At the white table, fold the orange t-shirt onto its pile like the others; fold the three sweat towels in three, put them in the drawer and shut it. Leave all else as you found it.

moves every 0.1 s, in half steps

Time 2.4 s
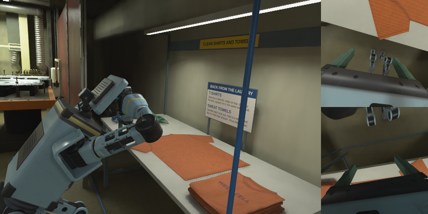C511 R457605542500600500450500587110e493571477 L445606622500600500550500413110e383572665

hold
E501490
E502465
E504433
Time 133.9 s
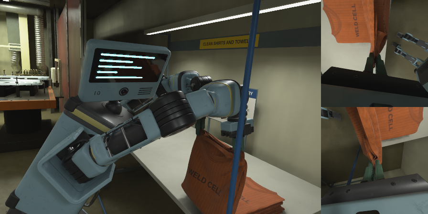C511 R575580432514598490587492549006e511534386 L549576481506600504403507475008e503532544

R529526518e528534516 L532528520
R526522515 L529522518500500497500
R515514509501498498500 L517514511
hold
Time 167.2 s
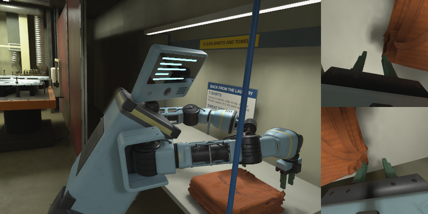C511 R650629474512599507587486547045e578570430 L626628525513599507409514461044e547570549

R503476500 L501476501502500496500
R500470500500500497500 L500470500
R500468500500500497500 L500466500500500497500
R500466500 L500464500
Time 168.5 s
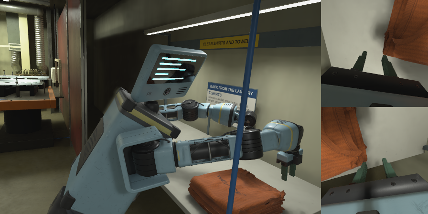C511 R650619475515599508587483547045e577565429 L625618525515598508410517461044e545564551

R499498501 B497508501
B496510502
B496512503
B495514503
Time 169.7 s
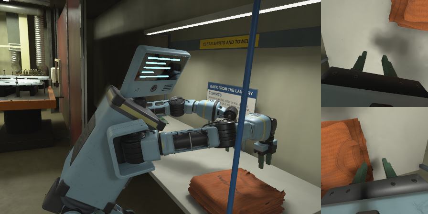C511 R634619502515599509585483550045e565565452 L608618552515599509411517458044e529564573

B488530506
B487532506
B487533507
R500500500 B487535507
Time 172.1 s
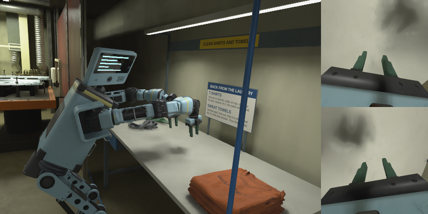C511 R563619607513599510577483561045e501565547 L531618653514599511418517446044e449564662

B486535507
B487533507
B488531506
B488530506
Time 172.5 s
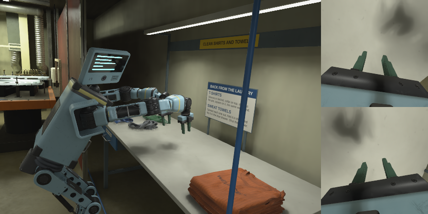C511 R553619620513599511576483562045e491565560 L520618664513599511419517444044e437564674

B489529506
B490528506
B490526505
B491524505
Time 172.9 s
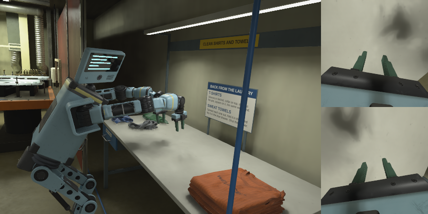C511 R542619633513599511575483564045e482565571 L508618677513599511420517443044e426564684

B492521504
B492520504
B493518503
B494516503
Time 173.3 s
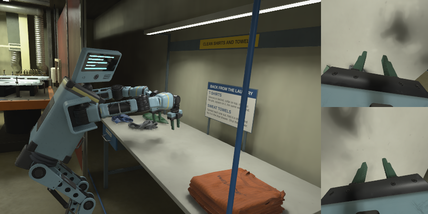C511 R535619641513599511574483565045e475565579 L500618685513599511420517442044e418564691

B495514503
B495511503
B496509502
B497507501
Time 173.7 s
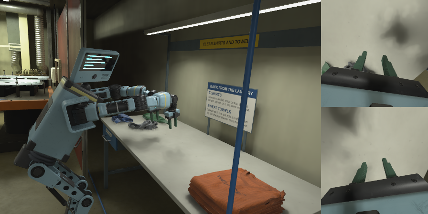C511 R531619646513599511574483565045e471565584 L496618689513599511421517441044e413564695

B498505501
B499503501
hold
hold
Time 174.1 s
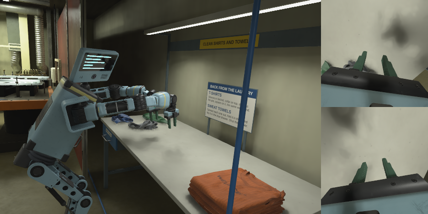C511 R530619647513599511574483565045e470565585 L495618690513599511421517441044e412564697

hold
E510501
E532503
E562504
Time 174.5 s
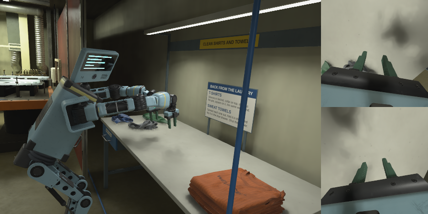C511 R530619647513599511574483565045e470565585 L495618690513599511421517441044e412564697

E593506
E621508
E643509
E658510
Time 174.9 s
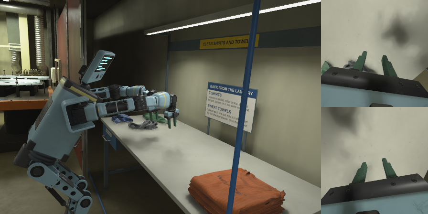C511 R530619647513599511574483565045e470565585 L495618690513599511421517441044e412564697

E663511
E659511
E647510
E626508
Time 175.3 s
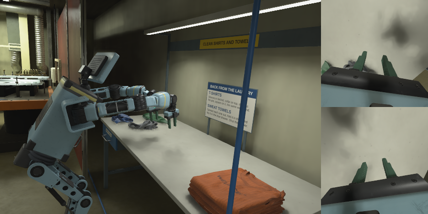C511 R530619647513599511574483565045e470565585 L495618690513599511421517441044e412564697

E598506
E565504
hold
hold
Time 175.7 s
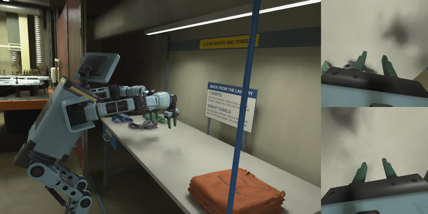C511 R530619647513599511574483565045e470565585 L495618690513599511421517441044e412564697

hold
hold
hold
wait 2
R490496483498504501500 L492500514501508502500
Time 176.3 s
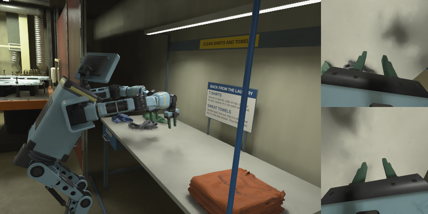C511 R530619647513599511574483565045e470565585 L495618690513599511421517441044e412564697

R478492466499506503500 L482500529502516503500
R471490454499508503500 L475500540502520503500
R466490450498510504503 L473500541503522505500
R464490447498512504500 L472500547503524505500
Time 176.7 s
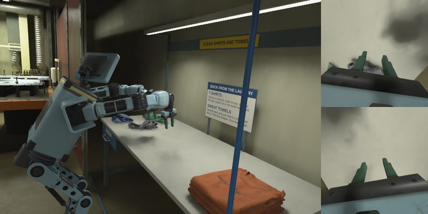C511 R523617637511599509578486560048e472561572 L490618699512599512412516455044e408562706

R464488442498512504500 L469500550504528507500
R461488437497512506500 L468500553504528507500
R458488436497512506500 L468500556504530507500
R457488435499512505500 L466502557504530507500
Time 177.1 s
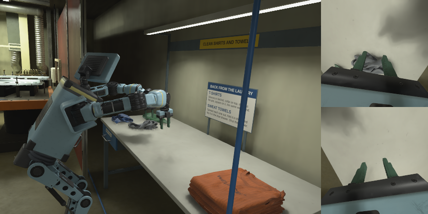C511 R515615624509599506584489553048e471557556 L484618711510599512404512476044e402561716

R456488433496512505503e485480430 L464500558504530507500
R455486431496514505500 L464500558504530507500
R457486435497514506504 L466500557506530506500
R458486436497514506500 L466500557506530506500
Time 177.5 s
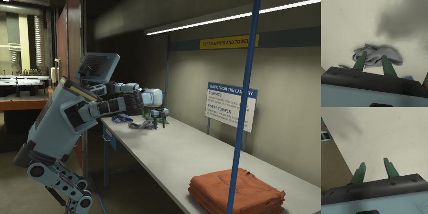C511 R505612609506600504589493545052e468554541 L476618723508599514400508499044e396560725

R458488436497512506500 L468500556503530505500
R459488438498512504500 L469500555503528505500
R463488441498512504500 L470502552504526507500
R465488444496510505500 L472500547504526507500
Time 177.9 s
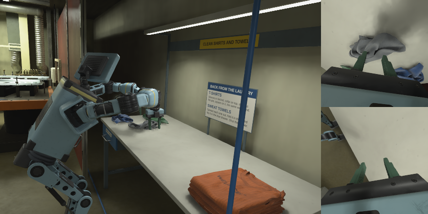C511 R496609596503600502593497536052e463555527 L470618735507599515402504520044e389560732

R466490450497510506503 L474500543503524505500
R469492455498510504500e483520459 L477500539503520505500
R475492461499508503500e485524462 L481502534502518503500
R486496476499504503500e492516479 L489500520501510502500
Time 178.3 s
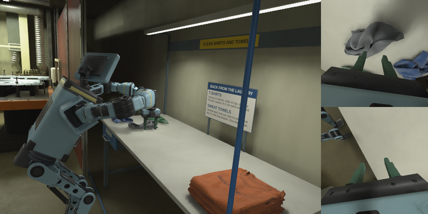C511 R490607587501600501595499530055e459559518 L465618743506599516406500534044e384561737

hold
R500502500
hold
B501500500
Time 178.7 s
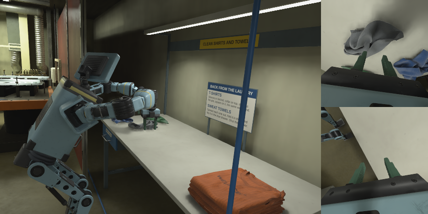C511 R490607587500600500595500530055e459560517 L465618743506599516406500534044e384560737

B509496502
B523490506
B536485510
B543483512
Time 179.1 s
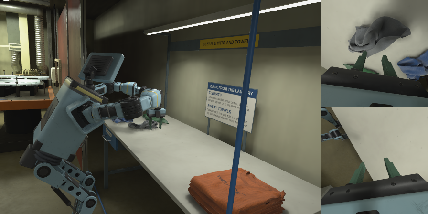C511 R502607591500600500595500532055e469560520 L474618747506598516405500532044e391560738

B539484510
B528489507
hold
hold
